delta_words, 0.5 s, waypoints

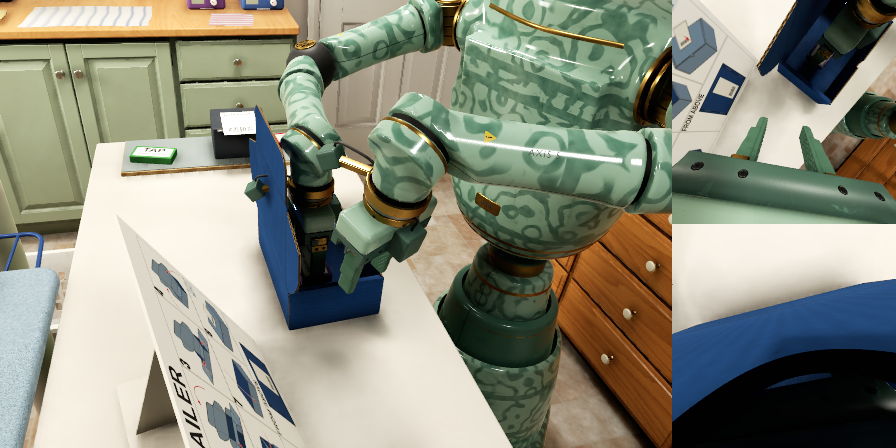R -14 566 712, 0 100 0, -30 0 95, 88. L 59 427 519, -15 96 24, 74 -5 67, 46. Base. Camera 606, 3 57 82, 100 -6 0

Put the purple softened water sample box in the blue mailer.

R left 2 down 21 cw 1 tipleft 1 close 2 L right 0 B500500500
